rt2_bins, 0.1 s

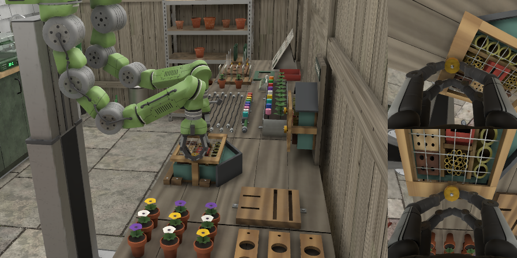R 496 -137 125, 0 0 -100, 99 10 0, 22, tips 17 -19 146, 18 19 146, -18 5 141, -18 -6 141. L 475 114 125, 0 0 -100, 37 -93 0, 21, tips 18 18 146, 18 -19 146, -18 -6 141, -18 5 141. Base. Camera 788 -1544 771, -19 92 -35, 98 19 -3

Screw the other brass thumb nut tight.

0 127 128 129 129 128 115 244 128 128 128 127 128 129 128 128 128 128 128 128 128 129 129 128 129 115 242 128 128 128 128 128 128 128 128 128 128 128 128 128 128 128
